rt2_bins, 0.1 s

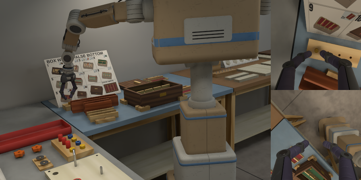R 291 -236 1073, 0 0 -100, -99 16 0, 34, tips 0 -25 146, 0 25 147. L 330 675 893, 15 14 -98, 71 -70 0, 19, tips 0 18 146, 0 -18 147. Base. Camera -1376 326 1381, 96 -2 -27, -4 -100 -7

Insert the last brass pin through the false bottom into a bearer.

0 128 128 128 128 128 128 186 128 128 128 128 128 128 128 128 124 128 128 128 210 128 128 128 128 128 128 128 128 128
